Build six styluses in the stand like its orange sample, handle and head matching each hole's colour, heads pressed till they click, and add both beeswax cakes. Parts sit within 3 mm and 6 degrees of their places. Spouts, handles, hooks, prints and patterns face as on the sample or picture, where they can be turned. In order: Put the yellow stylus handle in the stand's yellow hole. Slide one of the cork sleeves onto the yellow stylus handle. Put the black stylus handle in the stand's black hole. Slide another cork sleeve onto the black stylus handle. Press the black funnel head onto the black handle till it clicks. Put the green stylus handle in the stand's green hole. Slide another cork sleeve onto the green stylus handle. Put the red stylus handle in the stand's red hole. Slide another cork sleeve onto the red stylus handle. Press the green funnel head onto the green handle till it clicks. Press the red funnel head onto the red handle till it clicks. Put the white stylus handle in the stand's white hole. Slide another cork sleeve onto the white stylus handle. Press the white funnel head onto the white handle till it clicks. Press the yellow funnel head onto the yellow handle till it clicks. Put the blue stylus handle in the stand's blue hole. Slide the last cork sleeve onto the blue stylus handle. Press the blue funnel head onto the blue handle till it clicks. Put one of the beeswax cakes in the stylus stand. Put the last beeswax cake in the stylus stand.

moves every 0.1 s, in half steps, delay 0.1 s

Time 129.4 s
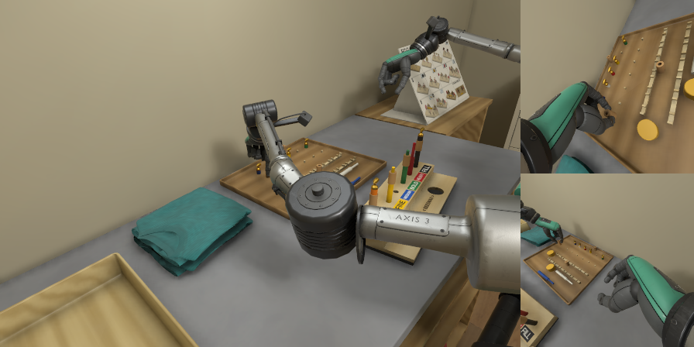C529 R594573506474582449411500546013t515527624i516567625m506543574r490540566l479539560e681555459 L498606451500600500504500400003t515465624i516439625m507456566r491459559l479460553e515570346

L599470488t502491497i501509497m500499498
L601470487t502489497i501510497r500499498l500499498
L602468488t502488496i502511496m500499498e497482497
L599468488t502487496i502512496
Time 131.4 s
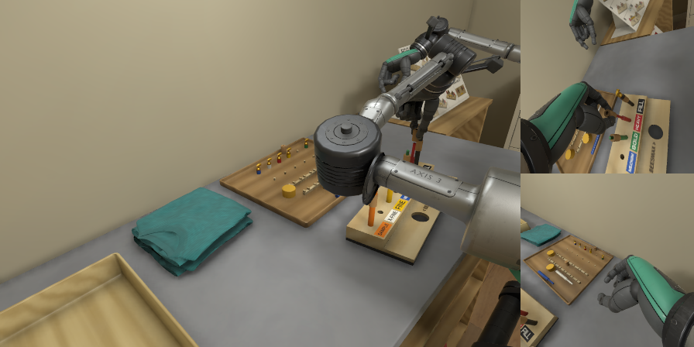C529 R594573506474582449411500546013t515527624i516567625m506543574r490540566l479539560e681555459 L587582441500600499505499400003t515465625i515439625m507455564r490457557l478458552e526555362

hold
hold
L500502500504500499500
L500504500507500499500
L500506500506500500500
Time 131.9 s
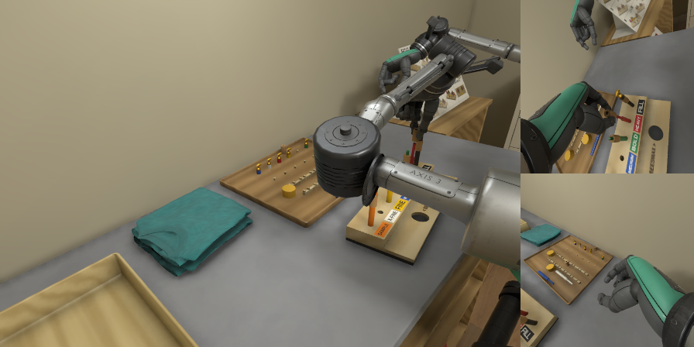C529 R594573506474582449411500546013t515527624i516567625m506543574r490540566l479539560e681555459 L588582441500600502505502400003t515465625i515439626m506456565r490458558l479459552e525556362

L500506500
L500506500
L500506500
L500506500
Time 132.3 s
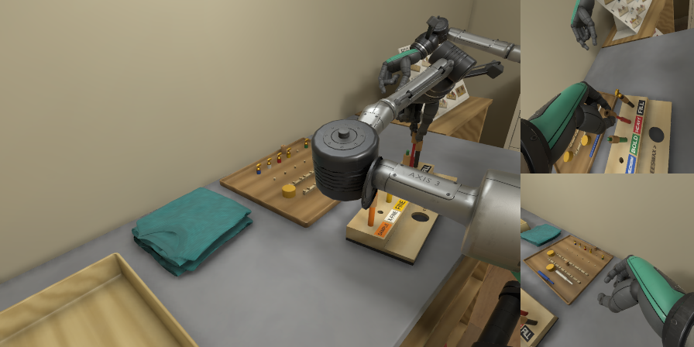C529 R594573506474582449411500546013t515527624i516567625m506543574r490540566l479539560e681555459 L588584441500600503505503400003t515465625i515439626m506456565r490458558l479459552e525557361

L499504499
hold
hold
hold
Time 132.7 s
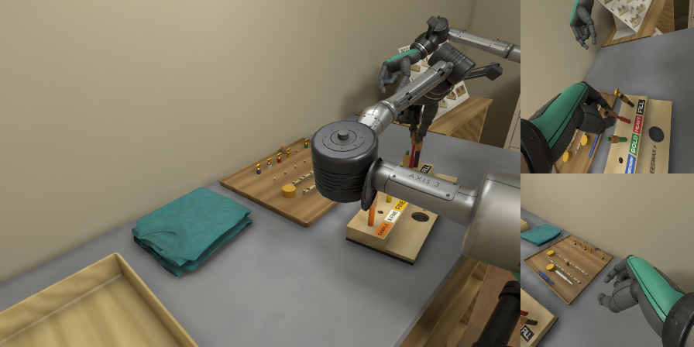C529 R594573506474582449411500546013t515527624i516567625m506543574r490540566l479539560e681555459 L587584441500600503505503400003t515465625i515439626m506456565r490458558l479459552e525557361

L500504500t501490497i501510497
L500506500t501486495i502513495r500500499
L500510500i502514495m500499499r499499499l500499499
L500512500t502484495i503516495m500499498r499499498
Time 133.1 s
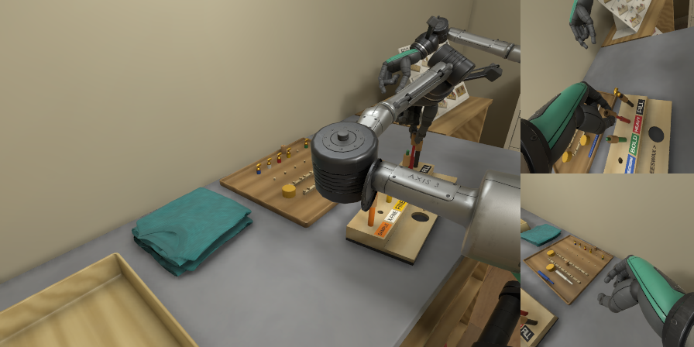C529 R594573506474582449411500546013t515527624i516567625m506543574r490540566l479539560e681555459 L587585441500600503505503400001t515464624i516439625m506456565r490458558l479459552e525558361

L500516500t503481493i503519493
L500522500t503479492i504521492e497502497
L500526500t503476490i504524489
L500526500t504473489i505527488
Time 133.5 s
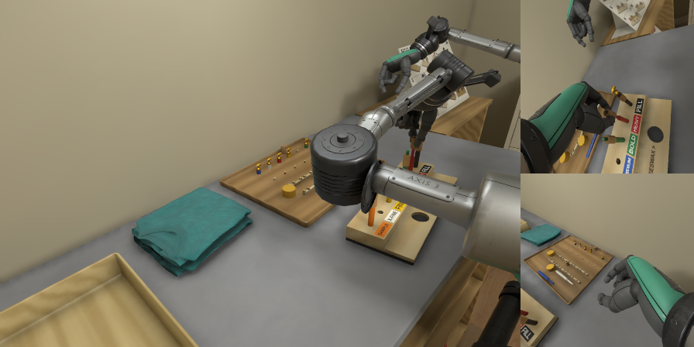C529 R594573506474582449411500546013t515527624i516567625m506543574r490540566l479539560e681555459 L587588441500600503505503400001t515464624i517440625m506455563r489457556l478458551e524558361

L500526500t505471487i503530486
L500524500t508471487l500500499
L500522500t510471487i504529486
L500518500
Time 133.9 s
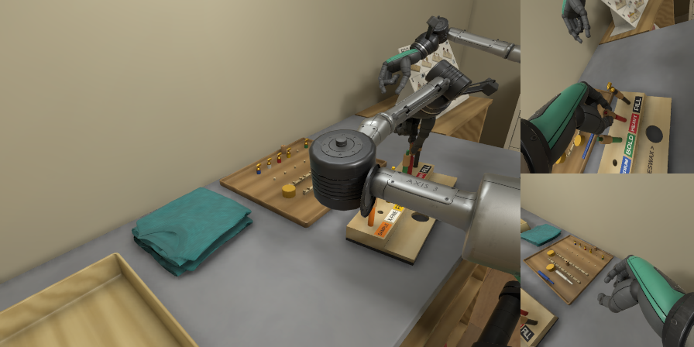C529 R594573506474582449411500546013t515527624i516567625m506543574r490540566l479539560e681555459 L587592441500600503505503400000t511463624i517441625m506455563r489457556l478458551e524560360

L500514500
L500512500
hold
hold
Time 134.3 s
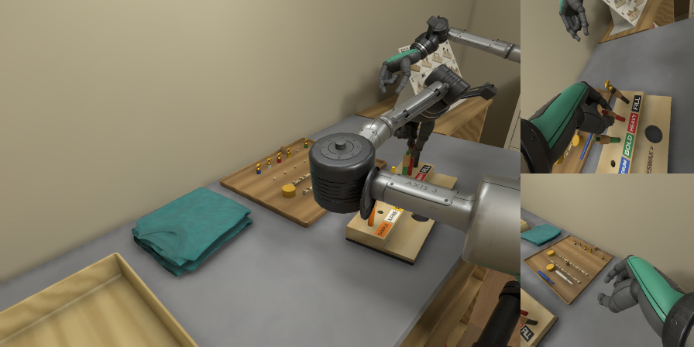C529 R594573506474582449411500546013t515527624i516567625m506543574r490540566l479539560e681555459 L587594441500600504505504400001t514464624i516441625m506455563r489457556l478458551e524562360

R487508501500502500500 L499506499t504484494i502515494
R473518504500504500500t500507499i500493498m500500499r500500499l500500499 L499504499t499500500i500501500
R457528505501506499500t500501500i500499500m500501500r499500500l501500500 L500504500t500501500i500499500
R445534506501508499500t500504499i500496499r500500499 Lt500502500i500499500
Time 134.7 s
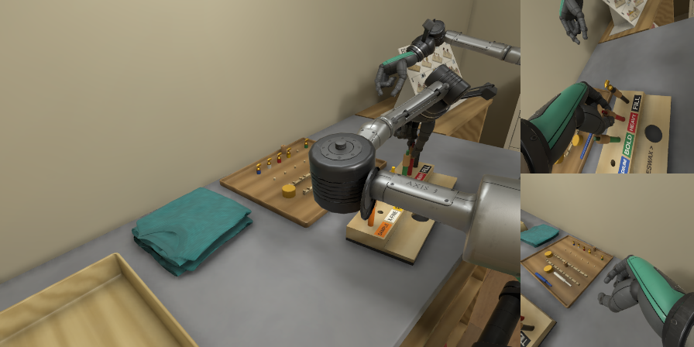C529 R589577507473582450412500548008t515530623i516563624m506543574r490540566l479539559e678556460 L587594441500600503505503400004t513466624i516439626m506455563r489457556l478458551e524562360

R432542504501510499500t501513496i502487496m500500498r500500498l500501498 L500500500t501502500i500498500
R422548505504512499500t500501500i500499500m500500501r501500500l500500501 Lt501502500i500498500
R418552507504514499500t501509498i501491498m500500498r500500499l500500499 L501496499t501507500i499493500m500502503r500502503l500501503
R418552507504514499500t499492503i498508503m500500501r500500502l500500501 L500494500t501506500i499495500m500502505r501503504
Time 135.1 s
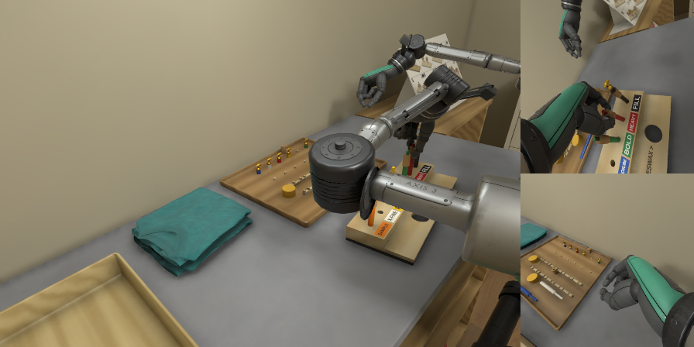C529 R573587509470583454417500555000t516536622i516558624m506544574r490540565l479539559e668558461 L587594441500600503505503400008t514469624i516436626m506455563r490458557l478459551e524562360

R418552507504512499500e439506503 L500486500i499497500m500501508r500502506l501502506
R421550507504512499500r500500501l500500501 L500472497l501501503
R431542506504512499500 L500450497502498496500m500500504r500500503
R443538504501510499500 L493434496500496492500m500500502r500500502l500500502
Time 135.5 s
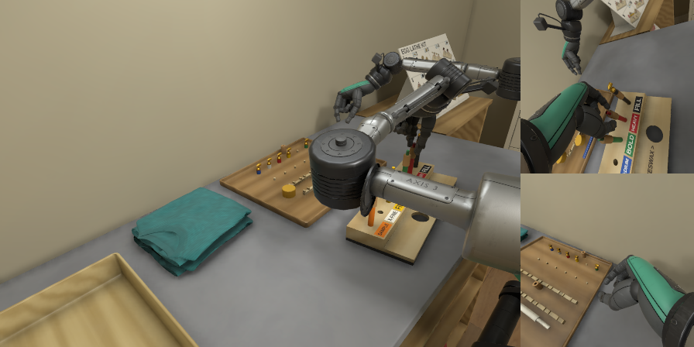C529 R556598510467585458422500562008t515530624i515563625m506544574r490540566l478539559e655560461 L587588441501600504505504400014t515473624i515433626m506457571r490460562l478460556e524559360

R459526503503508500500i500501500 L464434485499494490500m500500502r500500502
R473520501 L431448472499492487500m500500502r500500502
R487510501 L408468461500492486500r500500502l501500502e449508424
R496502498500502500500 L399486458500494486500m500499502r500500502
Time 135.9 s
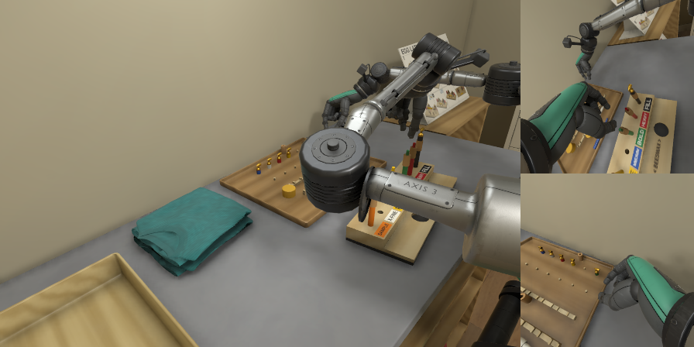C529 R550602511466585460424500565009t515529625i515563625m506544574r490540566l478539560e649562461 L575577436510599504511503401013t515473624i515433626m506457573r490460565l478460558e517558350

L398494457500492486500
L399496458500492486500
L399496458500492486500
L398496457502494487500
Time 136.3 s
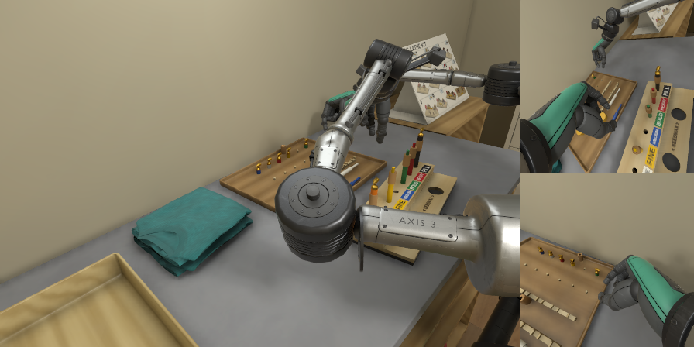C529 R550602511466585460424500565009t515529625i515563625m506544574r490540566l478539560e649562461 L556576428519598505516502401014t515473624i515433626m506456574r490460566l479460559e510563336

L398496457502494487500e485512415
L398496457500492486500e490508421
L398496457500492486500e496508429
L399496458502492487500e500508436
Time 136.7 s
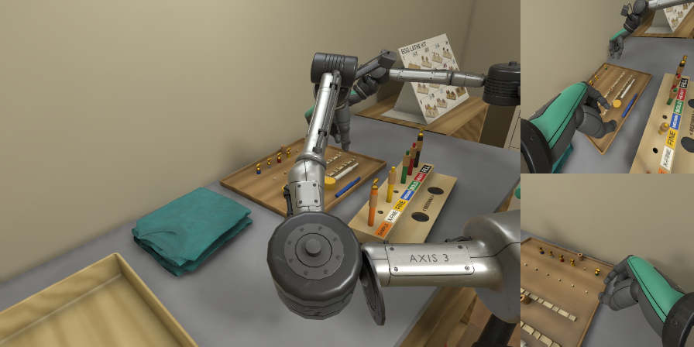C529 R550602511466585460424500565009t515529625i515563625m506544574r490540566l478539560e650562461 L531575417530595508522501403014t515473624i515433626m506456574r490460566l479460559e507566314

L399496458502492487500e503506445
L398498457503492486500e504504452
L398496457503492486500
L399496458503492486500
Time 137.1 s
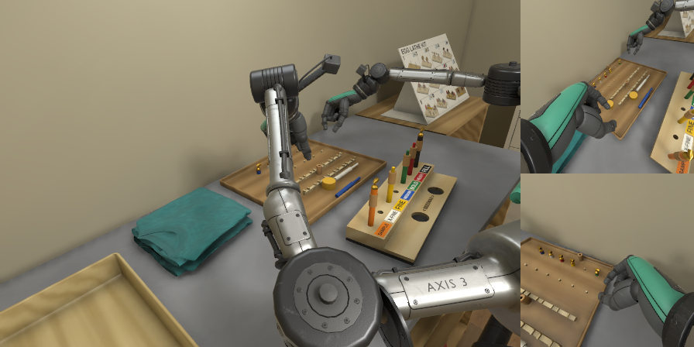C529 R550602511466585460424500565009t515529625i515563625m506544574r490540566l478539560e650562461 L512575409538592512528501404014t515473624i515433626m506456574r490460566l479460559e507567305

L399496458502492487500
L398496457503492489500
L399498458505492487500
L402498458503492486500
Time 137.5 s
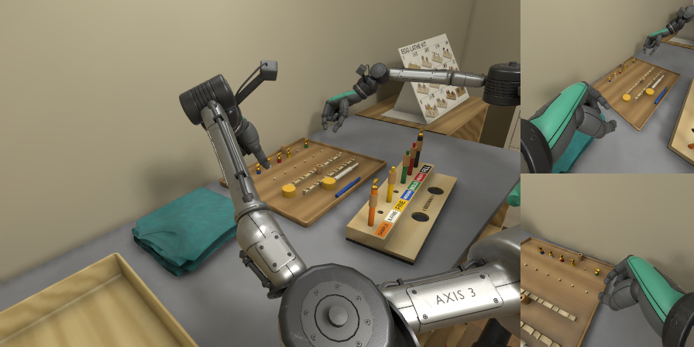C529 R550602511466585460424500565009t515529625i515563625m506544574r490540566l478539560e650562461 L487574399547586518534501406014t515473624i515433626m506456574r490460566l479460559e508568300

L412498463503494489500e497490514
L426496469503494492500
L445498478
L465502484500498497500
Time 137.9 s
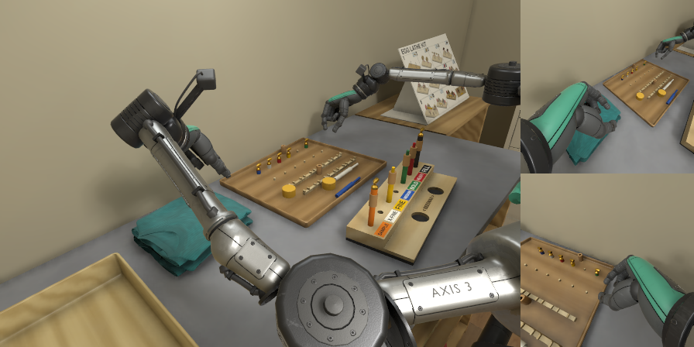C529 R550602511466585460424500565009t515529625i515563625m506544574r490540566l478539560e649562461 L471573392552582521538500407014t515473624i515433626m506456574r490460566l479460559e508567304

L482502493
L494500497500498500500
R500498500
hold
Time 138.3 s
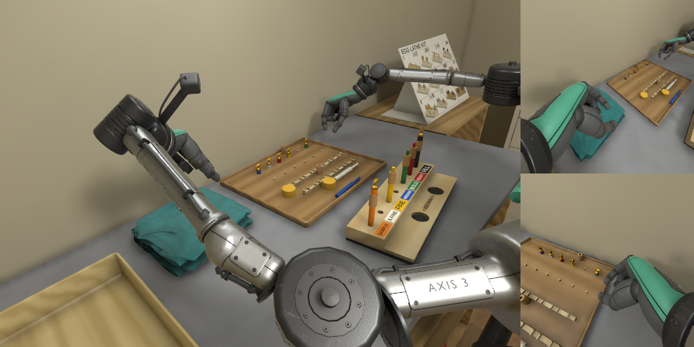C529 R550602511466585460424500565009t515529625i515563625m506544574r490540566l478539560e649562461 L469574391553582522539500408014t515473624i515433626m506456574r490460566l479460559e507566305

R500498500 L500498500
R500496500 L500496500
Re504502504 Le496508501
Re508510509 Le493518504
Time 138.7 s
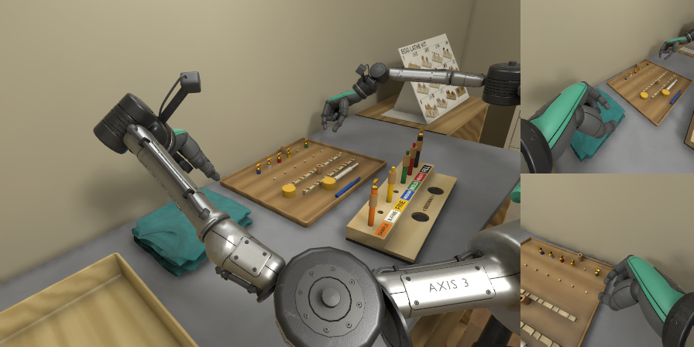C529 R549601511466585460424500565009t515529625i515563625m506544574r490540566l478539560e649562461 L469573391553582522539500408014t515473624i515433626m506456574r490460566l479460559e507567305

R501500501e511520512 L501500499e491526505
Re512520513 Le490526507
R501494499e511524514 Le488530511
Re510528513 Le488532514
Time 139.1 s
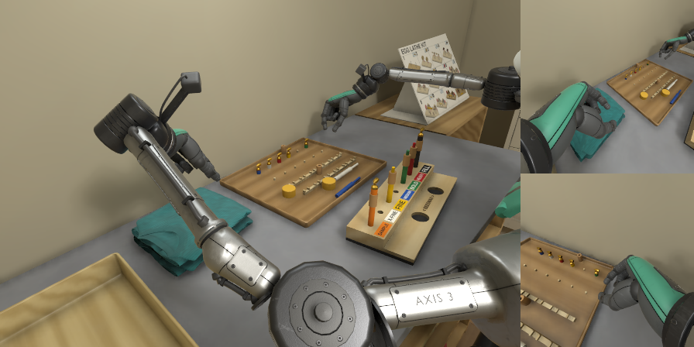C529 R550602511466585460424500565009t515529625i515563625m506544574r490540566l478539560e652567464 L469574391553582522539500408014t515473624i515433626m506456574r490460566l479460559e505573306

Re507526513 Le488530514
R500498500e504528513 Le487530515
Re504530513 L500498500e487532515
R500498500e503528511 L500500500e488528514
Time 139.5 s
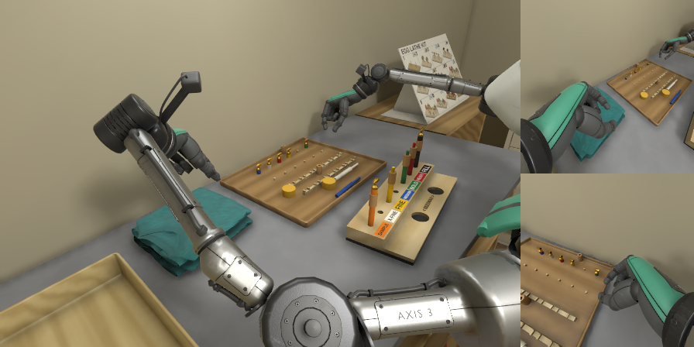C529 R550602511466585460424500565009t515529625i515563625m506544574r490540566l478539560e653573467 L469573391553582522539500408014t515473624i515433626m506456574r490460566l479460559e502580309

Re503522509 Le491524511
R501496499 L501498499
R500502497
hold
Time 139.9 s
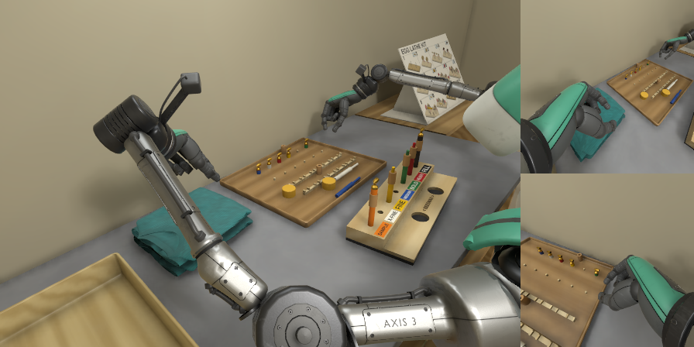C529 R550602511466585460424500565009t515529625i515563625m506544574r490540566l478539560e654576468 L468573391553582522539500408014t515473624i515433626m506456574r490460566l479460559e501583311

R501504499
hold
hold
R497500500
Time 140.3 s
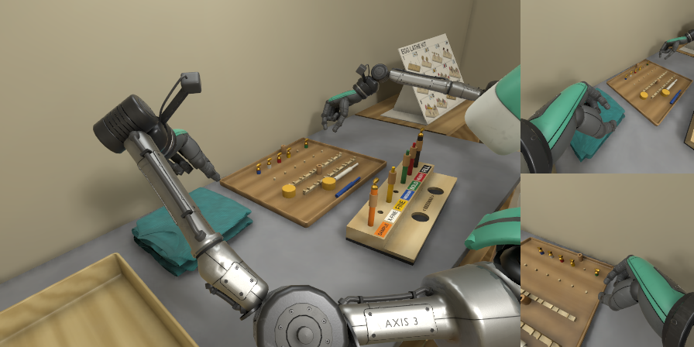C529 R550602511466585460424500565009t515529625i515563625m506544574r490540566l478539560e654576468 L469574391553582522539500408014t515473624i515433626m506456574r490460566l479460559e501583311

R486500500
R470500501501504499500
R450502506503508497500
R435500507503510497500
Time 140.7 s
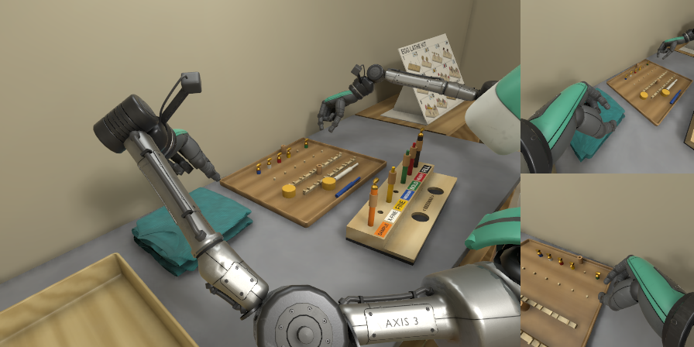C529 R544602512465586462426500567009t515529625i515563625m506544574r490540566l478539560e647575467 L469574391553582522539500408014t515473624i515433626m506456574r490460566l479460559e501583311

R431502506501510499500
R438502504501510499500
R459510503
R483518502503504500500
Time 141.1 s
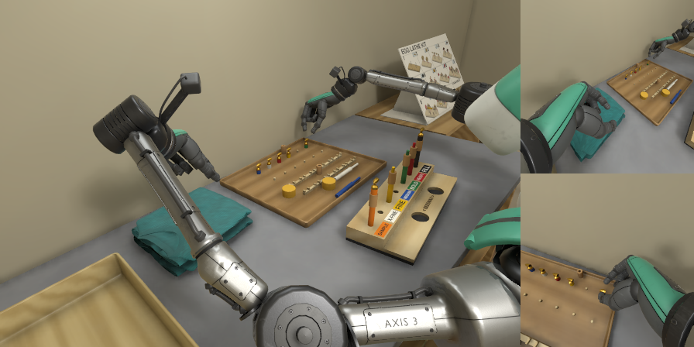C529 R531603513464586464430501572009t515529625i515563625m506544574r490540566l478539560e633575464 L468574391553582522539500408014t515473624i515433626m506456574r490460566l479460559e501583311

R499516501
hold
R500500500
hold
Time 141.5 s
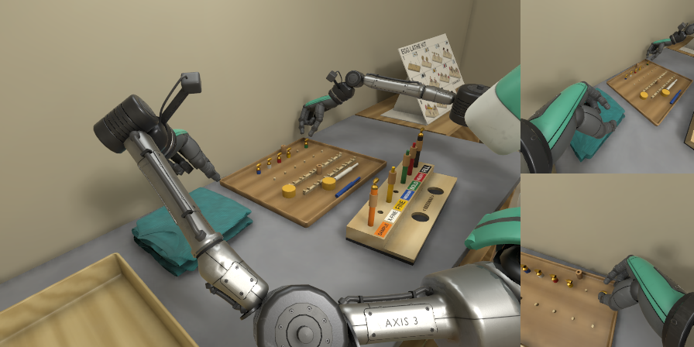C529 R530605513464587466431500572009t515529625i515563625m506544574r490540566l478539560e634576464 L469574391553582522539500408014t515473624i515433626m506456574r490460566l479460559e501583311

hold
R501512499500496500500
R501526499500494500500
R501530499
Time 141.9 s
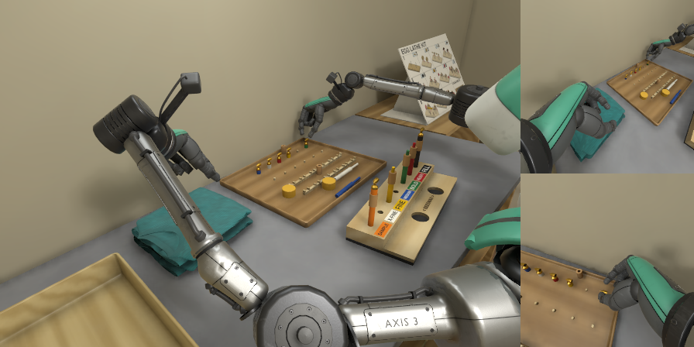C529 R530607513465587465430500571009t515529625i515563625m506544574r490540566l478539560e633577464 L469574391553582522539500408014t515473624i515433626m506456574r490460566l479460559e501583311

R501526499
R503520500
R500514500
R500508500
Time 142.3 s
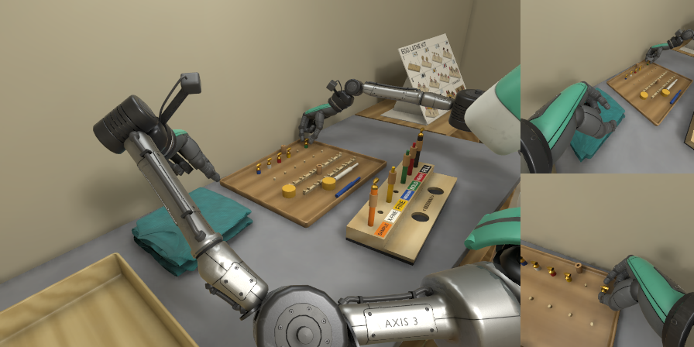C529 R531612513465587465429500570009t515529625i515563625m506544574r490540566l478539560e634579465 L469574391553582522539500408014t515473624i515433626m506456574r490460566l479460559e501583311

hold
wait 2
Rt500506500i500495500
R503496500
Rt500506500i500495500
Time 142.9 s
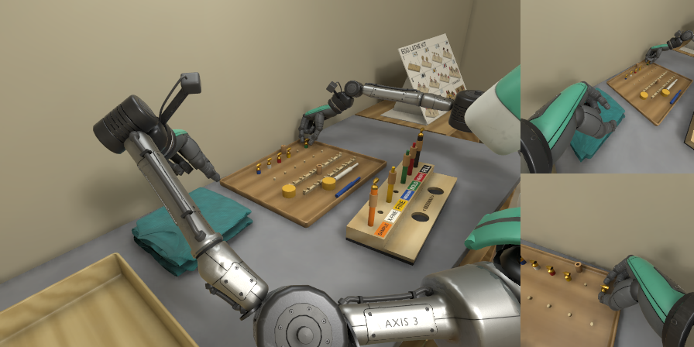C529 R530613513465587465429500570006t515532625i515561626m506544574r490540566l478539560e634580465 L468574391553582522539500408014t515473624i515433626m506456574r490460566l479460559e501583311

R500498500t500505500i501495500
Rt500505500i501495500
Rt500505500i501495500
Rt500503499i500497499
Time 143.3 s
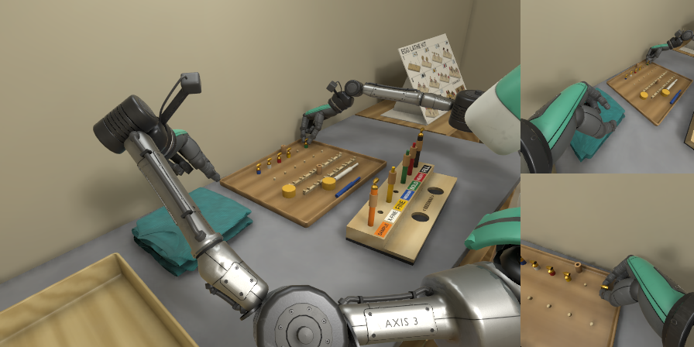C529 R531613513465587465429500570000t515537625i516557626m506544574r490540566l478539560e634580465 L469574391553582522539500408014t515473624i515433626m506456574r490460566l479460559e501583311

Rt501507497i501493497m500500498r500500498l500500498
Rt501509496i501491496m500500497r500500497l501500497
R500498500m500500497r500500497
R501488499t500508498i501493498m500500497r500500497l501501497
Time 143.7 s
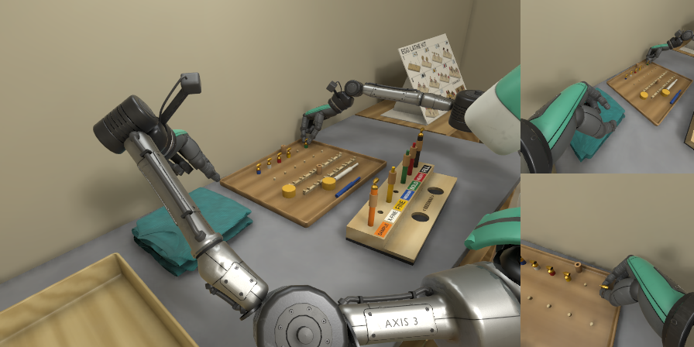C529 R530613513465587465429500570000t515538624i516555625m506544572r490540564l479539557e634580465 L468574391553582522539500408014t515473624i515433626m506456574r490460566l479460559e501583311

R503476497t500505499i500496499m500500497r500500497
R509468489i501496499m500500497l500500498
R516464476500498500500m500500497r500501498l500500499
R529466455m500500499e559476512
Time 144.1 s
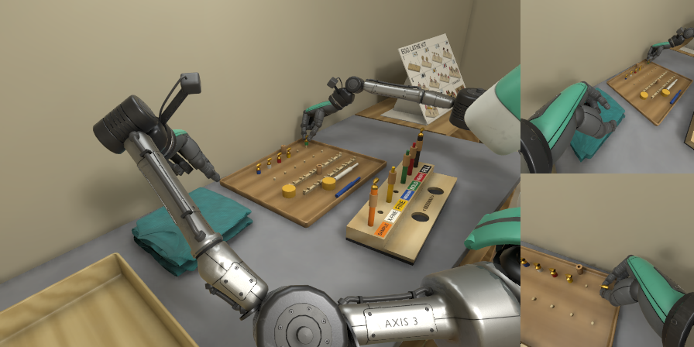C529 R532608511465587465429500570000t515538624i516556626m506544568r490540561l479540555e637577466 L468574391553582522539500408014t515473624i515433626m506456574r490460566l479460559e501583311

R541470436e583474512
R548472423499498501500e592480506
R551466418499496501500t501506498i500494498
R554466415i501493498m500500499
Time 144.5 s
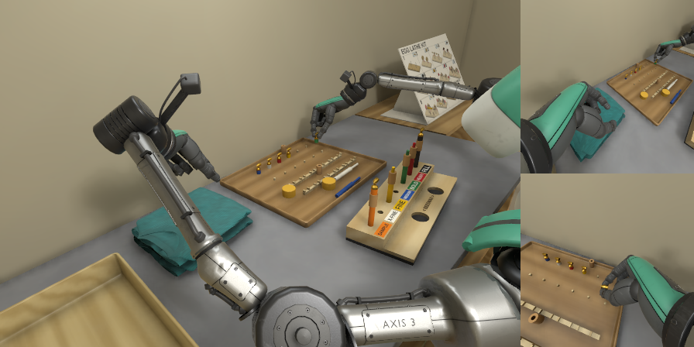C529 R539602500465587465428499570000t515538624i517556626m506544568r490541560l479540554e651573467 L468574391553582522539500408014t515473624i515433626m506456574r490460566l479460559e501583311

R554466415500496500500t502507498i501492498r499501499l500501499
R553466416t501508497i501491497m500500498r499501498
R551468418t501509497i501491497m500500497l500501498e564492489
R553468416499496501500r500501498l500501498e558490483
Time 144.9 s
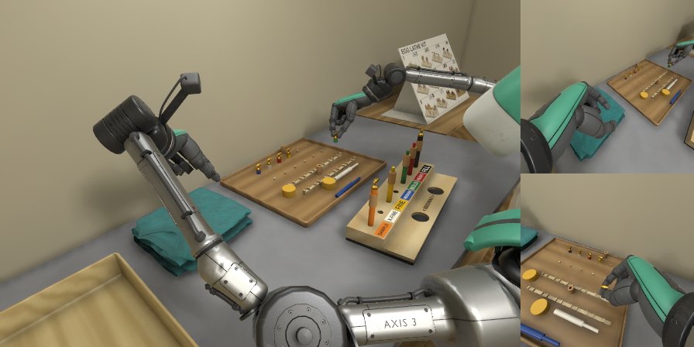C529 R550595482465586464427499569000t515538624i516555626m506544567r490541559l478541554e667572466 L468574391553582522539500408014t515473624i515433626m506456574r490460566l479460559e501583311

R553466416m500501498r500501498
R553468416m500501498r500501498
R553466416
R553466416500496500500
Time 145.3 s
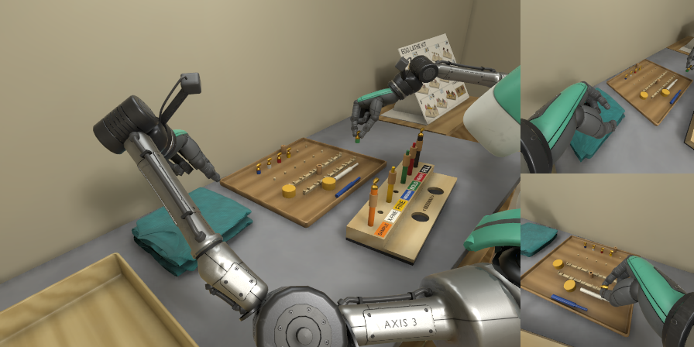C529 R563588461464586464427498568000t515538624i516555626m506545564r490542557l478542552e682571462 L468574391553582522539500408014t515473624i515433626m506456574r490460566l479460559e501583311

R553466416
R551466418500496500500
R550468419e530494482
R545472429e526492484
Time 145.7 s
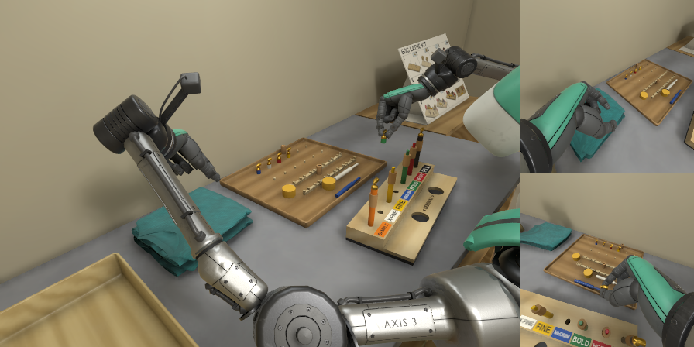C529 R574581443464586464425497566000t515538624i516555626m506545563r490543556l478542552e690571458 L469574391553582522539500408014t515473624i515433626m506456574r490460566l479460559e501583311

R538478441497496500500
R522494462
R510512482
R503510494t502508498i501493498l500500499
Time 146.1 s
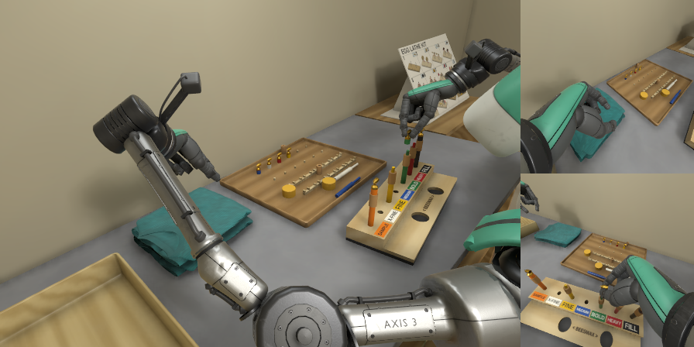C529 R580578433464586463424497565000t515538624i516555626m506545563r490543556l478542552e693571456 L469574391553582522539500408014t515473624i515433626m506456574r490460566l479460559e501583311

R501504499t502505499i501496499m500500501r500500501l501500500
Rm500499503r500500502l501499502
Rm500499504r500499503
Rl500499502
